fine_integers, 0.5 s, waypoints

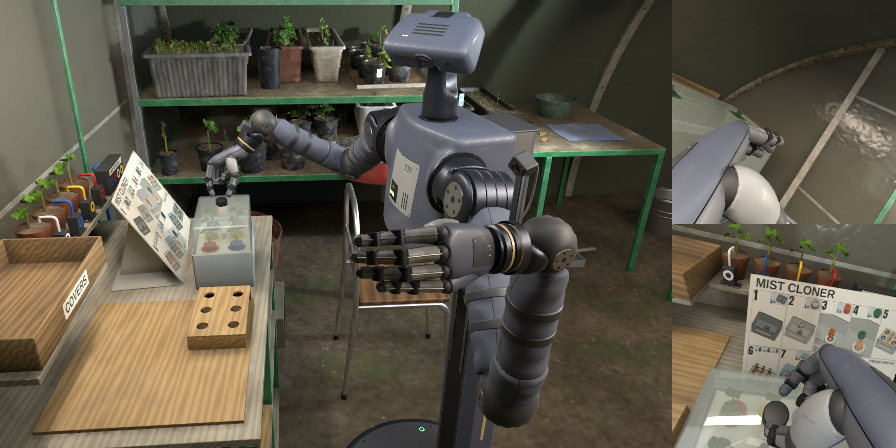R 475 -428 243, 17 39 -91, 92 -40 0, 17, tips 15 24 124, 15 69 126, 7 43 74, -10 40 66, -21 39 59. L 360 487 529, 86 -49 -13, -50 -79 -36, 96, tips 15 12 123, 21 -106 124, 4 -106 125, -13 -107 122, -28 -104 102. Base. Camera 564 1028 828, -25 -87 -43, -96 27 0
47539,-42826,24318,-23840,-15648,-5287,1708,1476,2414,12440,1486,6939,12567,657,4304,7357,-971,4011,6598,-2105,3880,5948,36000,48670,52949,20753,-9884,20033,9600,1502,1196,12309,2111,-10563,12425,397,-10617,12531,-1256,-10692,12153,-2815,-10436,10223,0,0,0

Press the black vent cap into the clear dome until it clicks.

47540,-42819,24283,-23838,-15648,-5287,289,1486,3278,12447,1604,5673,12582,652,4316,7382,-975,3980,6582,-2076,3885,5962,36003,48676,52947,20752,-9884,20034,9600,1501,1195,12310,2111,-10563,12425,397,-10616,12531,-1257,-10692,12153,-2815,-10435,10223,0,-5,1
